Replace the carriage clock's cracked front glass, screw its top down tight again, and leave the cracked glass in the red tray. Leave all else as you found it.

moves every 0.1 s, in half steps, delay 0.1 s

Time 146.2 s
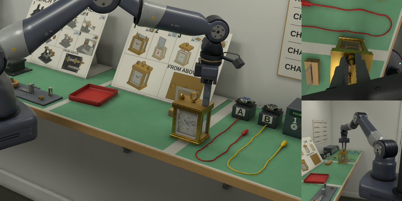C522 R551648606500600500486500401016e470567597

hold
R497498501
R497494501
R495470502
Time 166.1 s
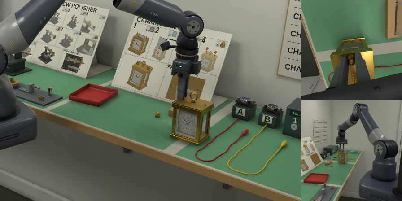C522 R534648618499600500530501595016e459553602

R499498502503388499500
R499498502502388501500
R499498502502388501500
R497498501504390502500
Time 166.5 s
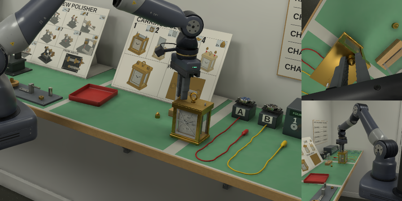C522 R534648617500600499441501581016e459553602

R497498501504390502500
R497498501502388501500
R497498501502390501500
R497498501504388502500
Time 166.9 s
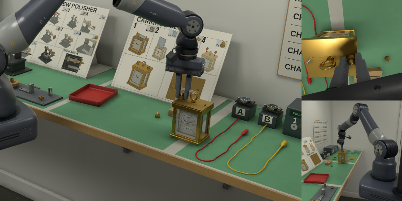C522 R534648617500600499402500522016e459553602

R498498499504390502500
R498498499502390501500
R498498499502390501500
R498498499501390503500
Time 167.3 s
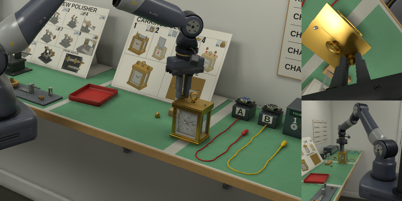C522 R534648617500600500418500443016e459553602

R498498499502388501500
R498500499502390501500
R498500499502414501500
R498500499500458500500
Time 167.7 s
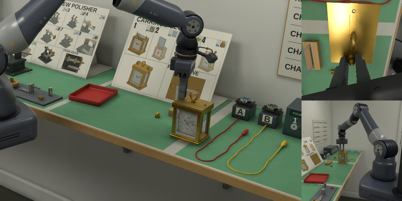C522 R534648618500600500485500401016e459553602

hold
hold
R499500497500500500510
R499500497500500500506
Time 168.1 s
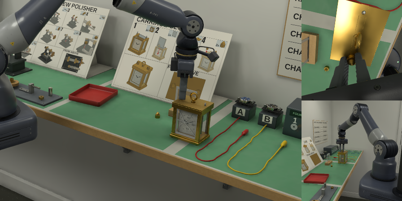C522 R534648618500600500495500400016e459553602

hold
R498498499
R497498501500508500500
R497498501500546500500
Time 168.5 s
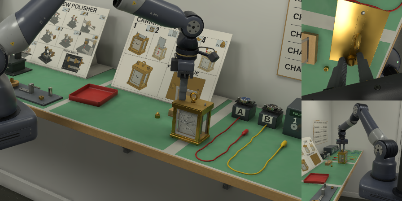C522 R534648617500600500494500400022e459553602

R498498499498588499500
R498498499498606499500
R497498501499608497500
R497498501498610499500
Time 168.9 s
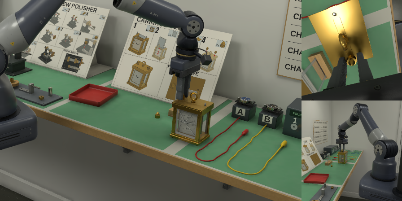C522 R534648617500600500436500423022e459553602

R496498498498612499500
R498498499498612499500
R498498499498610499500
R497500501498610499500
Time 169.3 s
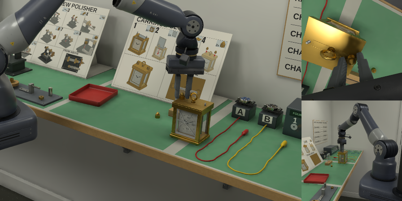C522 R534648618500600500400500496022e459553602

R497500501498610499500
R500498500498612499500
R500498500498610499500
R498498499498610499500
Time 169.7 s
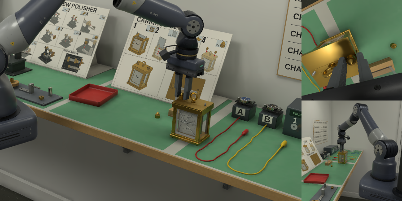C522 R534648618500600499429500571022e459553602

R498498499498608499500
R498498499499610497500
R500498500499610497500
R500498500498610499500
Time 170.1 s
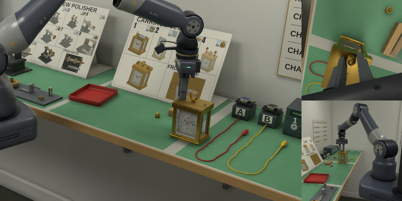C522 R534648618500600500514500599022e459553602

R498500499500608500500
R498500499498612499500
R499498497498612499500
R498498499499610497500
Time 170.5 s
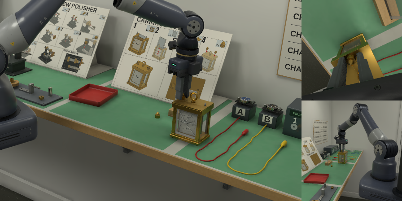C522 R534648618499600500576501565022e460553602

R499498497499608497500
R498498499498610499500
R498498499498610499500
R498498499498610499500
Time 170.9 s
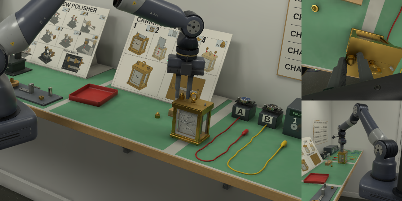C522 R534648618500600500599500488022e459553602

R498498499498610499500
R498500499498610499500
R498500499499602497500
R496498498499564497500
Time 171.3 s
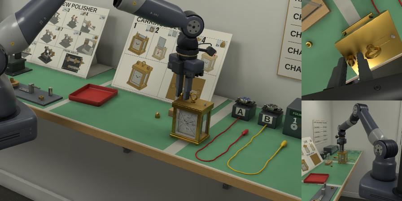C522 R534648618500600500551500414022e459553602

R496496498500524500500
R498498499
R498500499500500500478
hold
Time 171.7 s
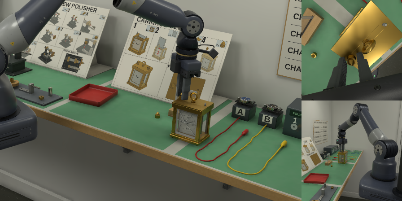C522 R534648617500600500542500409022e459553602

R498498499
hold
R499498497500492500500
R501498498500454500500
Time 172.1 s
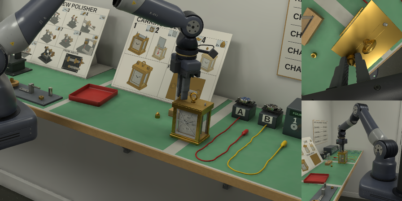C522 R534648618500600500543500410016e459553602

R501498498502412501500
R501498498502392501500
R500498500502390501500
R500498500502388501500
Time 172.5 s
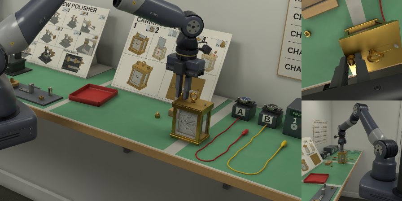C522 R534648618500600499588500453016e459553602

R500498500502388501500
R500498500504388502500
R500498500504388502500
R500498500502388501500
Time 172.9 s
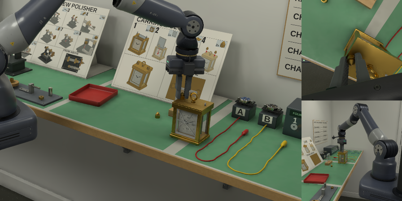C522 R534648618500600500594500533016e459553602

R500498500502390501500
R500498500502388501500
R499498502502390501500
R499498502502388501500
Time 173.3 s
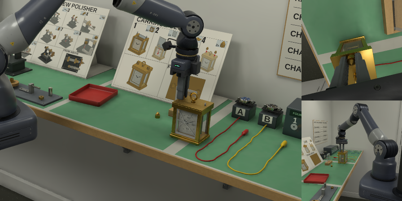C522 R534648618500600500540500592016e459553602

R499498502502388501500
R499498502502390501500
R497498501504388502500
R497498501504388502500
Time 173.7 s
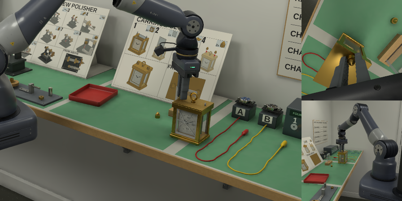C522 R534648618500600499459501591016e459553602

R497498501502390501500
R497498501502390501500
R497498501502390501500
R498498499502390501500
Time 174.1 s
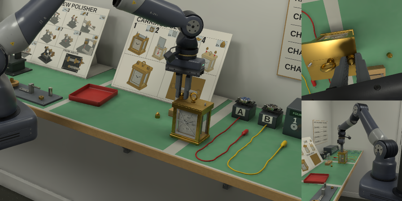C522 R534648618500600499405500531016e459553602

R498498499503390504500
R498498499503390504500
R498498499502390501500
R498498499502390501500
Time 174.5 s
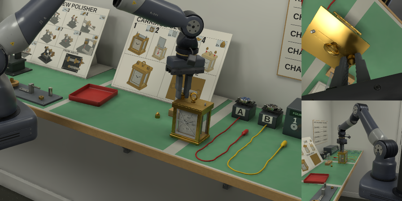C522 R534648618500600499418500443016e459553602

R498498499502388501500
R499498497502390501500
R499498497502398501500
R498496499502436501500
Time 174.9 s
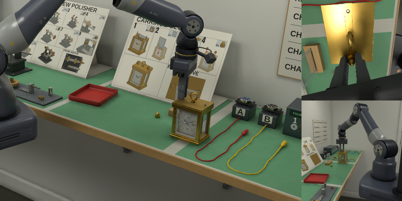C522 R534648617500600500476499403016e459553602

R498494499
hold
hold
hold
R497472501
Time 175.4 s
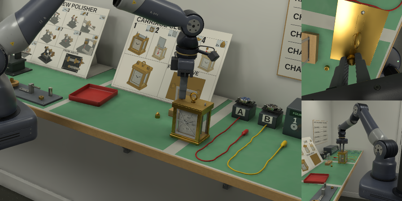C522 R534647617500600500495500400016e459553602

R495448506498506499500
R485454526498526499500
R473478545500550500500
R470494550500568500500
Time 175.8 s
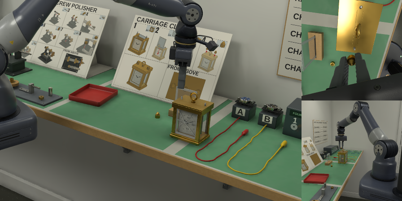C522 R532640621500600499481499402016e456550603

R473500549498580499500
R475506546498586499500
R476506544498586499500
R476508544501586498500
